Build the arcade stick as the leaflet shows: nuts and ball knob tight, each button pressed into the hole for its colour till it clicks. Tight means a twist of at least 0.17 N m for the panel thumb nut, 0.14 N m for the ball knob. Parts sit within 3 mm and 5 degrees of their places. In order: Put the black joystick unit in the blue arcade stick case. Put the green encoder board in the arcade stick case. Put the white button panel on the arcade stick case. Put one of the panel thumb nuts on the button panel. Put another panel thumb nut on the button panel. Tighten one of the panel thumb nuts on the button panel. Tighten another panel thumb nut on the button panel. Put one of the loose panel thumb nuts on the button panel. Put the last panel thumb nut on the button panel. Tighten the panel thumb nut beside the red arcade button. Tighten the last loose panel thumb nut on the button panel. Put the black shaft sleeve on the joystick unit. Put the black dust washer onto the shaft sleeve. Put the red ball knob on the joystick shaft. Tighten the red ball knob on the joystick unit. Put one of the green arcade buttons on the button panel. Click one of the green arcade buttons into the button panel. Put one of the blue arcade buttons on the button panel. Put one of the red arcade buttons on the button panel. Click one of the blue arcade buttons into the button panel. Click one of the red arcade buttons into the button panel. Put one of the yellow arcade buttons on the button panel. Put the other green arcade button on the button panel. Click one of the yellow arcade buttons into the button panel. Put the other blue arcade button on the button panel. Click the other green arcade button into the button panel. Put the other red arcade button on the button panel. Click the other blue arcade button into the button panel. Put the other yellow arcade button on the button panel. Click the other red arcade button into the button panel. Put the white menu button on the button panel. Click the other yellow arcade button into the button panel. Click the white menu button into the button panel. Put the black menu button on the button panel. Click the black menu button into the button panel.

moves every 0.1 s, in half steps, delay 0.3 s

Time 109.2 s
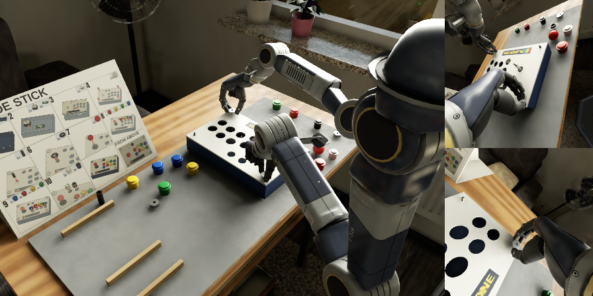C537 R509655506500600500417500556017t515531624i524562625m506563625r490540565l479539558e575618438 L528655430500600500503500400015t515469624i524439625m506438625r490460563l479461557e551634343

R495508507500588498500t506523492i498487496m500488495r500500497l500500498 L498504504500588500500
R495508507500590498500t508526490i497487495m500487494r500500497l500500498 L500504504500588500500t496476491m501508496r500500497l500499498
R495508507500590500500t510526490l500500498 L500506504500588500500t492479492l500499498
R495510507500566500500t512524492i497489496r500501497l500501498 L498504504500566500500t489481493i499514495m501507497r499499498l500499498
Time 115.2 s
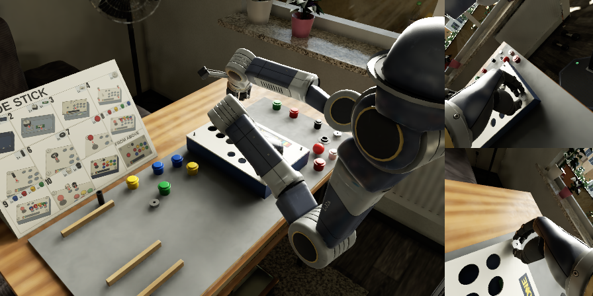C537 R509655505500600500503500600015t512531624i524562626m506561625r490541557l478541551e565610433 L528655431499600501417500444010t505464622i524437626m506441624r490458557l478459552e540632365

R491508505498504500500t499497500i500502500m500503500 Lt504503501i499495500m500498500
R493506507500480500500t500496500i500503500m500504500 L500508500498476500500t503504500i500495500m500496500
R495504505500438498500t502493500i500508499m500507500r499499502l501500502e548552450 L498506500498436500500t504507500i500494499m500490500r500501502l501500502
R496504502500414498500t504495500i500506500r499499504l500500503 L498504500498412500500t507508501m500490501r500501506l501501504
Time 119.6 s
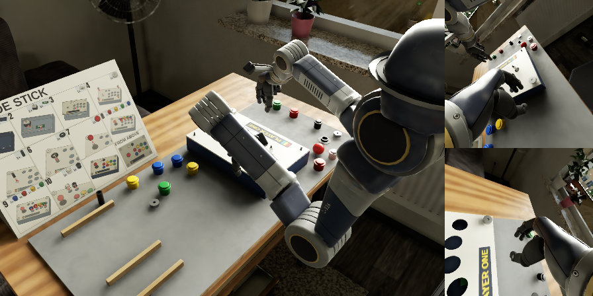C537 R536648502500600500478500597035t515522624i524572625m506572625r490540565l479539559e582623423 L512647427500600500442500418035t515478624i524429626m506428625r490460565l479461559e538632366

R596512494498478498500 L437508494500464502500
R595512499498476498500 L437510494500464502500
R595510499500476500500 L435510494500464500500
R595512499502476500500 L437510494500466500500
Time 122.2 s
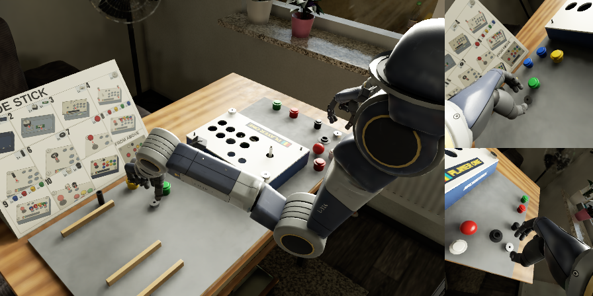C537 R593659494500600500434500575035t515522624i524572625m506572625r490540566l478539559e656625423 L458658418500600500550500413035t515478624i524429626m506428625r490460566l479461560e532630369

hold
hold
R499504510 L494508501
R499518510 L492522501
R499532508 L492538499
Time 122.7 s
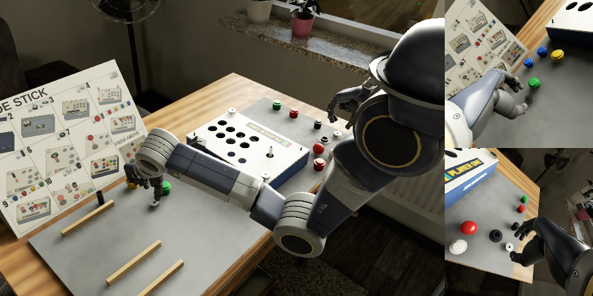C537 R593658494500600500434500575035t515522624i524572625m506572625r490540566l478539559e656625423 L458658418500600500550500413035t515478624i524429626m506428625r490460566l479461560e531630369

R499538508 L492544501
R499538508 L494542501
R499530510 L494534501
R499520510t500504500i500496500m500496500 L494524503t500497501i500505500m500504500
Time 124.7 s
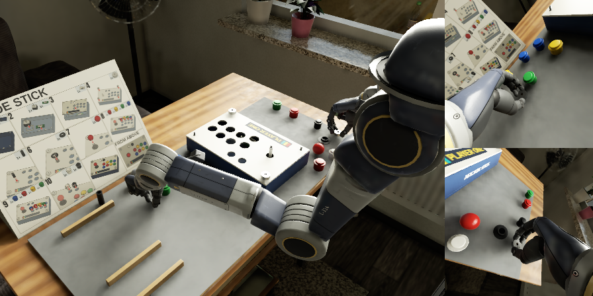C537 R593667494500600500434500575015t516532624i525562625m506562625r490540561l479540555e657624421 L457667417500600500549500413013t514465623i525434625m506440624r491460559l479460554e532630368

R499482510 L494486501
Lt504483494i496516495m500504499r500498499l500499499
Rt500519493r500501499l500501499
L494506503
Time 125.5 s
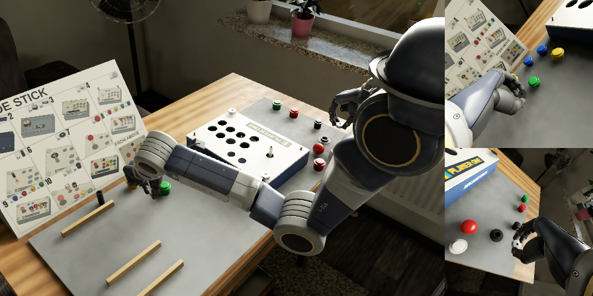C537 R593660494500600500434500575015t515532624i524562625m506562625r490541557l478542551e656625422 L457659417500600500550500413013t515465623i524434626m505441624r490457556l478459551e532629370

R440476457t501520493m500489495r500501499 L521476576500498500500
R434474452t501523491i497488496m500488494 L526478585
R435474449t502526489i497486495m500486493 L528482585
R435476449t502527488r500501500 L529484587
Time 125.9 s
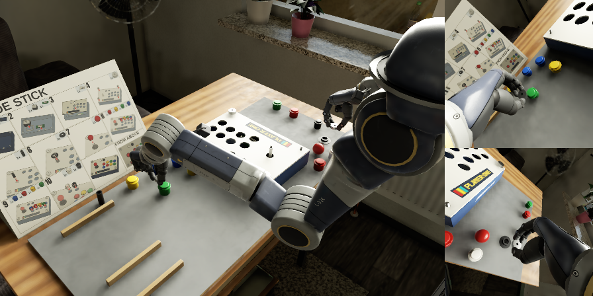C537 R587657488500600500434500575015t515532624i524562625m506562625r490542556l478542551e654626421 L460655425500600500549500413013t515465623i524434626m505441624r490457556l478459551e531629373

R433478448t502527489 L529486587
R433478448 L529488587
R435482447 L527490589
R444492454 L527492589
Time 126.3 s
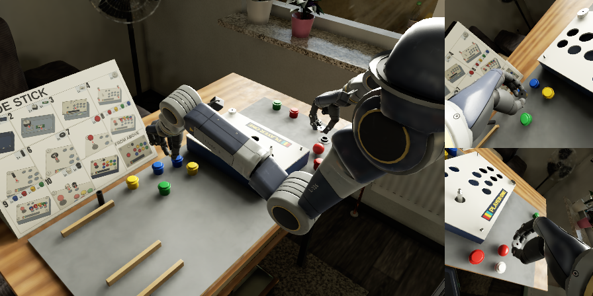C537 R571650473500600500434500575015t516532623i524562625m506562625r490543556l478542551e647629421 L468649446500600499550499413013t515465623i524434626m505441624r490457556l478459551e530626379

R456502465 L527496587
R474514481 L523502576t503480493i497519494
R487522495t500520493i498489496m500489495l500500499 L518510562t504477491i497520493m500505498
R496520502t500518494i498490497m500490496e552486514 L509518537t504474489i497522492m500507497
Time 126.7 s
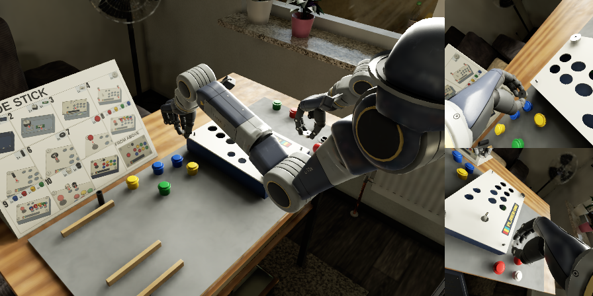C537 R559646463500600500434500575015t516532624i524562625m506562625r490543556l478542551e638632424 L474646462500600499550499413013t515465623i524434626m505441624r490457556l478459551e529621388

R496512502 L500524516t503482494i497518494m501503499
L495522507t503483494m501502499
L493516507t504483494i497517494
L493510507
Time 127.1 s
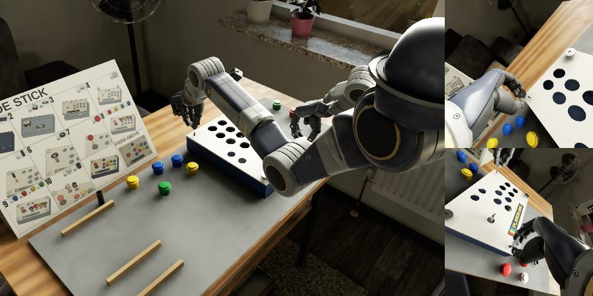C537 R556649460500600500434500575016t515532624i524562625m506562625r490543556l478542551e638632425 L479647474500600499550499413012t514465623i524434626m505441624r490457556l478459551e529617394

R497504504
hold
hold
hold
hold
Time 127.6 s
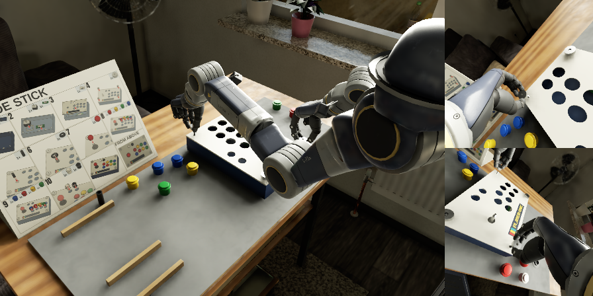C537 R556649460500600500434500575016t515531624i524562625m506562625r490543556l478542550e638632425 L479650474500600500550500413013t514465624i524435626m506441624r490457556l478459551e529617393

hold
hold
hold
R494506503
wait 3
R496508502 L497510508
R496512502 L497514510
R496514502 L495518509
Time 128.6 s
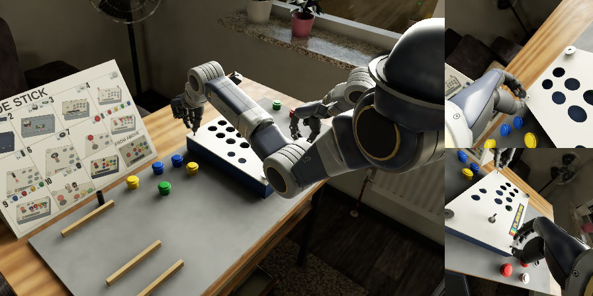C537 R556650459500600500434500575016t515531624i524562625m506562625r490543556l478542550e638632426 L479650474500600500550500413013t514465624i524435626m506441624r490457556l478459551e529617393

R497516504 L495518507
R497518504 L495520507
R496516502 L495518507
R496510502
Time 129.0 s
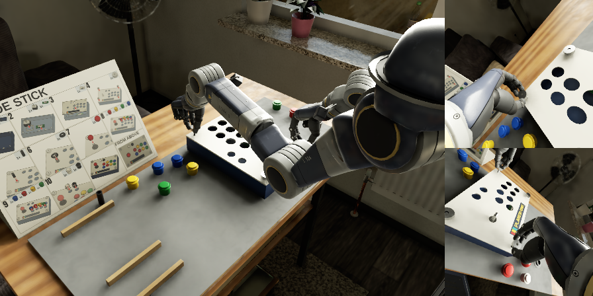C537 R556652459500600500434500575016t515531624i524562625m506562625r490543556l478542550e639632426 L479652475500600500550500413013t514465624i524435626m506441624r490457556l478459551e529618393

R497506504 Lt505479492i497519493m500503499
Lt505482494i497518494m500501500
Rt502520493
Rt502518494i498491497m500491496 L495506507t505485495i497514495
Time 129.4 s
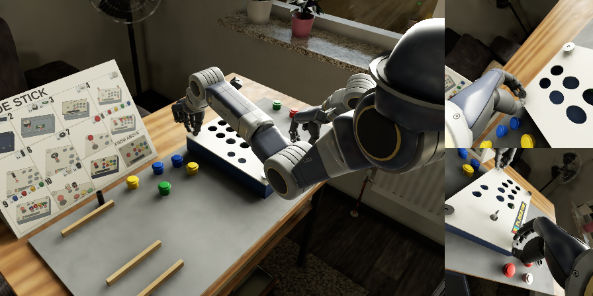C537 R556654459500600500434500575016t515531624i524562625m506562625r490543556l478542550e640631426 L480654475500600500550500413013t514465624i524435625m506441624r490457556l478459551e529618393

R497506504t501515495i499493497m500493497 L497510510t504489497i497512497m500498501
R497508504t501510497i499495498m500495498 L498510514t503493498i498508498
R497504504t500504499i500498499m500498499 L500508516t501497499i500503499m500499500
R497500504500496498500t500499500i500501500m500501500 L500506514500498500500t501499499i501498500
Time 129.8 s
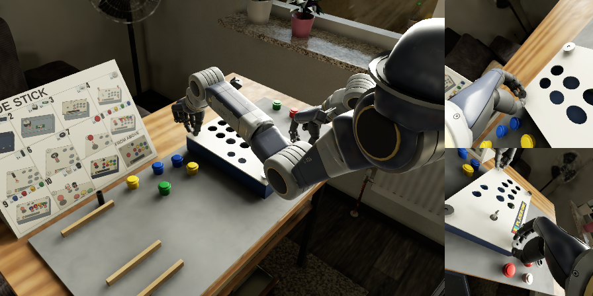C537 R556654459500600500434500575016t515531624i524562625m506562625r490543556l478542550e640631426 L480654475500600500550500413013t515466624i524435625m506441624r490457556l478459551e529618393

R497502504500464498500t500498500i500502500m500502500 L499504510500476500500t502499499i501496500m500500499
R497504506502430498500t500497500i500503500m500503500 L497504510500452500500t502500500i501495501m500498500e547522486
R499504506502414500500t500496500i500504501m500503500 L497504510500440500500t502501500i500495500m500496500e549516492
R497502508502412500500t500495500i500505500m500505499r500498504l501498502 L497504510500436500500t503506500i500496500m500492500r500500503l500500503
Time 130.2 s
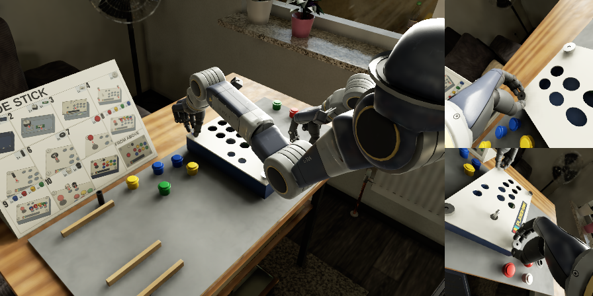C537 R556654459501600500430501572019t515529624i524563625m506564625r490543556l478542550e641631426 L480654476500600500553500415018t512470624i524435625m506438625r490457556l478459551e529618393

R495502513502412500500i500504500m500504500r500499503l501498505 L495506509500436502500t503507500i499498500m500492500r500501504l500501503
R494504517502412500500t500505500i500495500m500495500r500498509l501498509 L493510509500438502500t502497500i499505500m501503501r500502510l501502508
R496504515502412498500t500505500i500496500m500496500 L493512509498438500500t500495500m500504501
R495504511502416498500t500505500i499495500m500495500 L495514507496442498500i500506500m500505500r500501505
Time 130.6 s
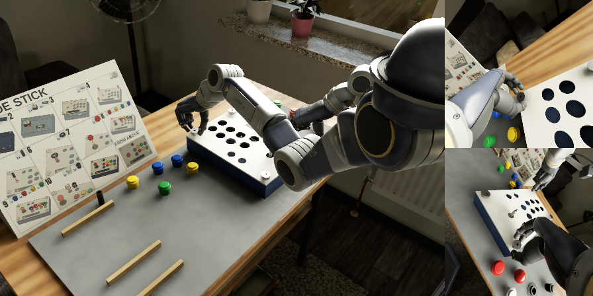C537 R556654459500600500401500516029t515525624i524568625m506569625r490542558l478540552e640631425 L480654476500600500584500446028t515474624i524429625m506432625r490457558l478459552e534616397

R495504509502440500500t500499500m500499500 L497514506498458500500i500505500m500505500
R497504510502464498500t500508498i499496499m500497499l500500499 L499516506498476500500t501489497i499505498m500506497r500500499l500500499
R499504508500476498500t501519495i499492498m500493497r500500497l500500497 L501518506496484498500t502478493i499509497m500510496r500500497l500500497
R497504506500478498500t503529490i498488496m500488495l501500497 L499520506496484498500t503471488i498512495m499513493
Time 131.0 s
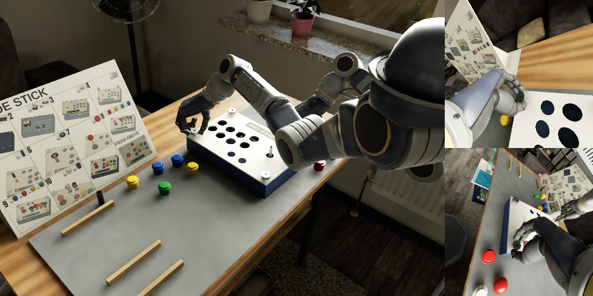C537 R556654459499600500411499454023t516527625i524564625m506564625r490541565l479539560e615634421 L480655476500600500599500487022t515472624i524435626m506435625r490460566l479461559e535610404

R495504507500478498500t503529489i498486495m499489495r500500497 L499522506494484499500t502477491i499510496m499512494r500500497l501500497
R495504505500478498500t503529488i498484494m499488495r500500497l501501497 L500524504494486499500t502481494i499508498m499511496r500500497
R494502503502476498500t502527489e535506510 L500526504494486497500t503480493m500512495r500500497l501499498
R496504502500482498500t502525490i498485495m500490496r500500497l500500498e552510512 L502528502492488497500t504477492i498509497m500513495r500500497l500500498
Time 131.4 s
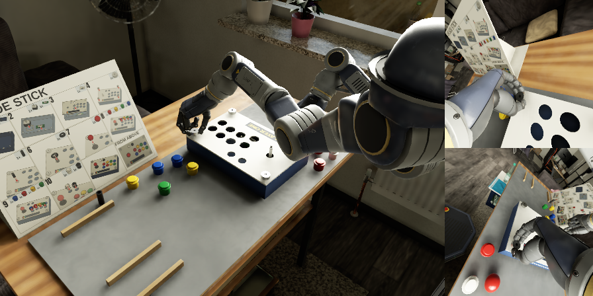C537 R556654460499600500423500436016t515531624i523562625m506561624r490541563l479539557e605632422 L480655476500600500600500501016t515468623i523438624m506437625r490460563l479461557e534606407

Rt500523492i498487496m500492497r500501497l500500498 L502528504492496497500m499514494r500500497l500500498
R498504502500520500500t499520493i499489497m500494498l500500498 L499520506496522498500i498510497l500500498
R498504502500558500500t498517494i499490497m500495498r500501498l500501498 L495510507498556498500t505479493i498509498m499514495r500499498l500499498
R496504502502582500500t499515495i499491497m500496498r500501498 L495504505500580500500t504479493i499506498m500511495
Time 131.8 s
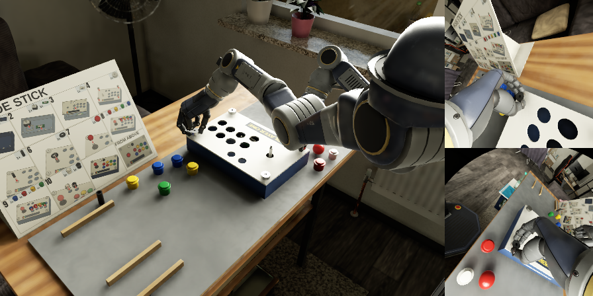C537 R556654460500600500433500426015t517531624i523563625m505560624r490541560l479540554e603632426 L480655476500600500599500511016t513468624i524439625m507436625r490460560l479460554e533602410

R497504504502590500500t502513496i499493498l500501499 L495502505502588500500t502481494m500510496r499499498l500499499
R497504506500590500500r499501499l500501499 L495502505500588500500t500484495i499506498m500508497r499499499l500499499
R497504506500590502500t505515496i499493498m500493498 L493502507500590500500t498486496
R497502504500590502500t505516495i498491497m500492497 L493502507502590500500t497487496i499506498m500507497r500498499
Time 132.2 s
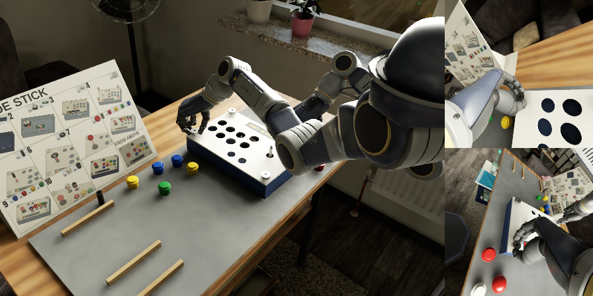C537 R556654459501600501407501462016t512530624i524561625m506562625r490542557l479541552e616634423 L480655476500600500594499467016t517469624i523439625m506438625r491459557l479459552e535611402

R497502504502590500500t505518495i498490497r500501499 L493502507502590500500t497487496
R496504502502590500500t505517495 L493506507500590500500t497488496i500505498m500506497
R496504502502590502500 L495512509500590498500t497488497
R497502504502570502500t502508498i499495499m500496499 L495514509500570496500t499494499i500502500m500503499
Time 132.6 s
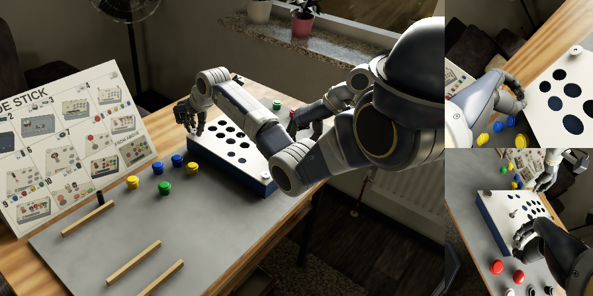C537 R556654459501600500402501520016t513531624i524562625m506562625r490543556l478541551e638632423 L480654476500600499560499420016t517469624i523438625m506438625r490458556l478458551e532617394

R497502504502536500500t500499500i500499500m500499500 L495514507500534496500t501500500i499499500m500500501
R497504504500490500500t500498500i500501500m500501500 L495512507500492496500t501501499i499498500m500498500
R497504504500444498500t500498500i500503500m500503500 L495508509500448498500t500502500i499497500m500497500
R498504504502418498500t500497500i500504500m500504500 L497506506500422500500t499502499i500496500m500496499
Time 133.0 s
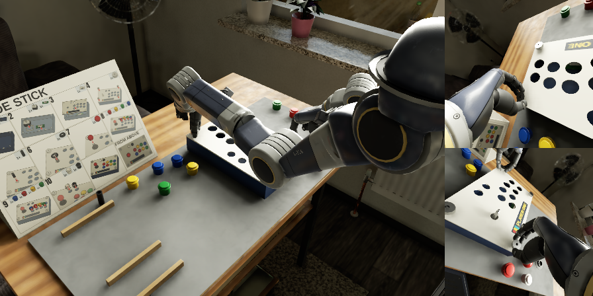C537 R556654459500600500434500575017t513530624i524563626m506562625r490543556l478541551e640631423 L480654476499600499500499400018t517471625i524438625m507438625r490457556l478458551e522613395

R498504504502412500500t500495500i500506500m500506500r500498502l500499501 L498506504500418500500t499505500i500494500m500493500r500501502l500501501
R497504506500410500500t501496500m500506500r500497504l501497503 L495506507500416498500t499504500r500500504l501503503e564532482
R495504509500406500500t502497500m500503500r500498507l501498505 L493508509500412498500t499502500r500501505l500502505
R495504511502404500500t502506500i500494499m501495500r500499508l501499507 L493508509498410500500t498494500i500504500m500505500r500502508l500501508
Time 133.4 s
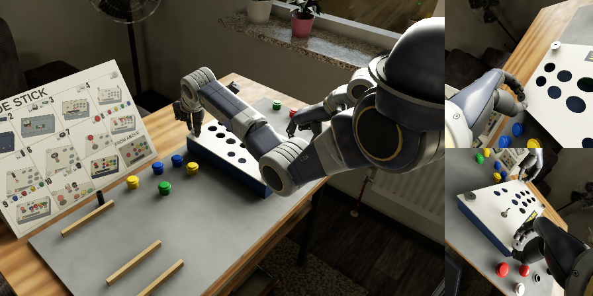C537 R556654459501600500408501540024t513527624i524566626m506566625r490543556l478541551e641631422 L480654476500600500539500408025t517474624i523434625m507434625r490457556l478458551e527616394

R497504510502404500500t501505500m501495500r500500506 L493508509498410502500i500504500l500500506
R499506508500414500500i500494500m500495500 L495512509498418502500t499495500m500506500
R497504506500444498500t500499500i500499500l500500501 L497512506498446500500t500501500i500504500m500505500
R497504508502472498500t500509498i499498499m500497499r500500499 L497510506498472500500t501501500
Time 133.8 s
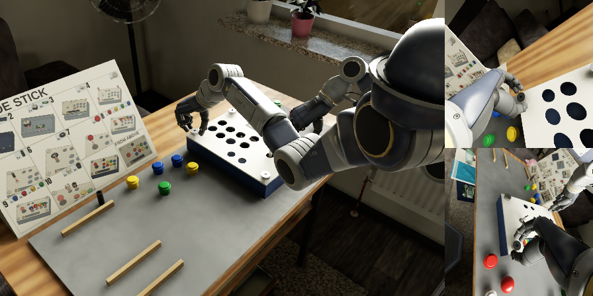C537 R556654459500600501405500469025t515527624i524566625m506567625r490540564l479539558e625634422 L480654476501600500587500451026t515474624i523433625m507432626r490459564l478461558e534616397

R497506506502484498500t501520494i498493497m500492496r500500497l500500498 L497510508498484500500i500504501
R497506504500486498500t502529489i498488496m499488494l501500497 L499512508496486500500t501491498i500501499m499504498l501500499
R497504504500484498500t502529489i498488496r500500497 L499514508496486498500t501484496i499504498m499507497r500500497l501500497
R495504505500484500500i498487496m500489496r500500497l501501497 L499518506496484498500
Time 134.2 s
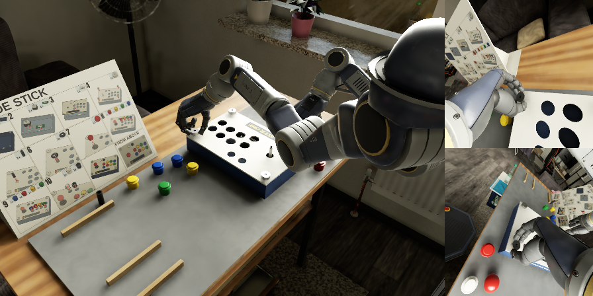C537 R556654460499600501423500436019t516529624i524563625m506563625r490540565l479539559e608633425 L480654476500600500599500484021t515473625i523437625m507437626r490460566l478461560e535610404

R494504503500486500500 L499518506496484498500t502486496i499505498m500509496r500500497l501500497
R492502503502484498500r500500497l500500498e541506505 L499520506496486498500t502483495i499506498m500510496r500500497l501500497
R493502505502484498500t501526490i499489496l500500498e554508518 L498524504496488498500i499507498m500511495
R494504503500486500500t500524491i499490496m499490496r500501497l500500498e558508517 L500526504494486499500t502482494r500500497l500500498
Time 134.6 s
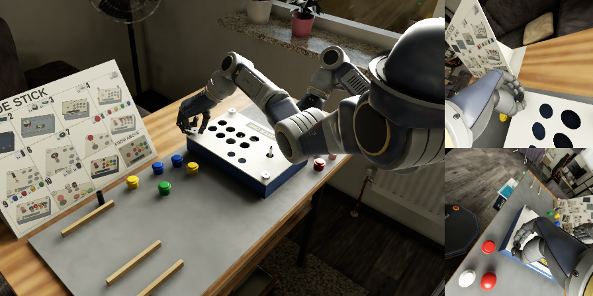C537 R556654460499600500432499427016t516531624i523561624m506562624r490540561l479539555e605632426 L480654476500600500600500496018t515470624i523438625m506437626r490460563l479461557e534607406

R494504503500484500500t499521493i499491497m499491496l500501498e554506514 L502528504492486497500r500500497l500500498
R494504501500486500500t499518493i499492497m499492496r500501498e547506506 L502530504492490497500t502483495l500499498
R496504500t499517494r500501498l500501499
R496504500500518500500m500493497l500501499 L500524504494516497500t501484495r500499498l500499499
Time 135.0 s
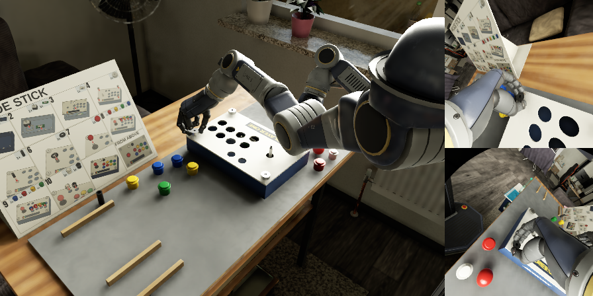C537 R556654460500600501441500419016t517531624i523562625m506562625r490541558l479540553e608633433 L480654476500600500600500507017t515469624i523438625m507437625r490460560l479461554e534604409

R494504501500560500500t499520493i498491497m500492496r499501499l500501499 L495512507498558498500
R494504501500590500500t500522492i498491497m500490496r499502499 L495504507500590500500t501484495i500505499m499510496l500499499
R494504503500602500500 L495504505500602500500t501482494m499510496r499499499
R494504503500604500500t502523492r500501500 L493504505500604500500t501480493i499507498m499512495l500499499e500566419
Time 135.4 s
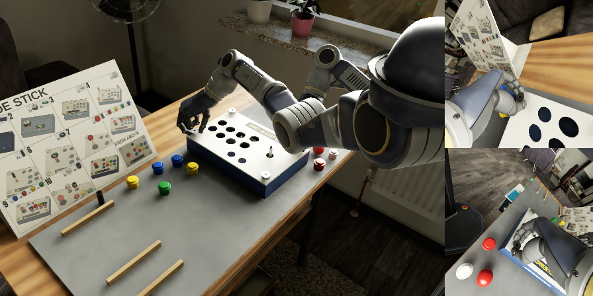C537 R556654460500600501436500423016t516531624i524561624m506562624r490542556l478541551e612633436 L480654476501600500600499500017t515470624i523439624m507438625r490459557l479460552e533603409

R497504504500606500500 L493502507502608500500r499498499e466550421
R497504504500606500500t503522492 L493502507502608500500m499511495e445532430
R497504504502600500500t503521492e577470418 L493506507502602500500t498481494e450514454
R497506504502594500500t502520493 L493514509500596498500
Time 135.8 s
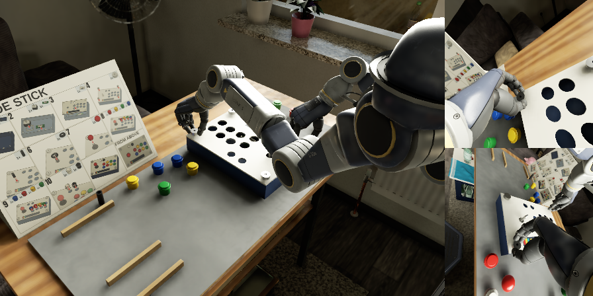C537 R556654459500600500401500490016t514531624i523561624m507563624r490543556l478542551e625634421 L480654476500600499572499431017t517470624i523438625m506438625r490458556l478459551e533616396

R496506502500592500500 L495522507498592496500t497483495m500510496
R496504502498590500500 L498534502495592493500
R497504504500576500500t501512496i499495498m499494497 L500544498493578489500t498490497i500504499m500506498
R497504504502544500500t500502500i500499500m500499500 L502546496493544489500t500498500i500501500m500501500
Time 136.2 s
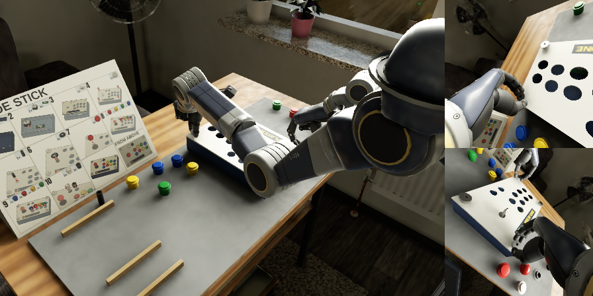C537 R556654459501600500420500560016t515531624i523561624m507563625r490543556l478542551e635631412 L480654476499600499506499400017t517470624i523438625m506439625r490457556l478458551e519615391

R498504502500500500500t500499500i500501500m500501500 L500540498493500493500t501501500i500498500m499499500
R498506502498452498500t500499499i500503500m500503500 L496528502493452495500t500502500i500497500m499497500
R498506502498420498500t500498499i500504500m500504500 L497520504496422497500t500502500i500496500m500496500
R498506500500410500500t500496500i500506500m500505500r500499501l500499501 L498516504498410498500t500504499i500494500m500493500r500501501l500501501
